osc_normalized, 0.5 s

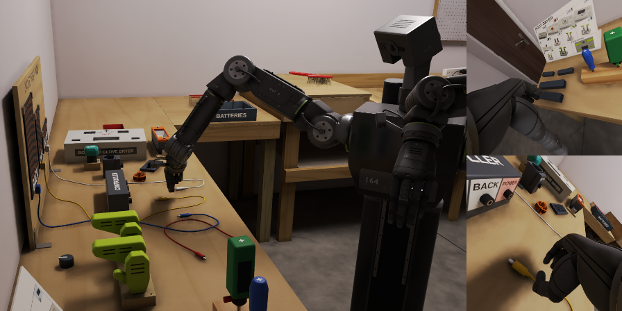R 134 -704 30, 0 0 -100, -73 -69 0, 7, tips 15 26 91, 15 53 91, 5 37 63, -8 34 56, -18 33 50. L 542 52 303, 0 0 -100, -100 0 0, 81, tips 13 10 103, 18 -89 104, 3 -90 105, -11 -90 102, -24 -88 86. Base. Camera 1342 124 628, -85 -42 -31, -45 89 3

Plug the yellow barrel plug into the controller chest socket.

[0.036, 0.006, -0.137, 0.005, 0.004, 0.009, 0.83, 0.000, 0.000, 0.000, 0.000, 0.000, 0.000, 0.000, 0.000, 0.000, 0.000, 0.000, 0.000, 0.000, 0.000, 0.000, 0.000, 0.000, 0.000, 0.000, 0.000, 0.000, -1.00, 0.000, 0.000, 0.000, 0.000, 0.000, 0.000, 0.000, 0.000, 0.000, 0.000, 0.000, 0.000, 0.000, 0.000, 0.000, 0.000, 0.000, 0.000]
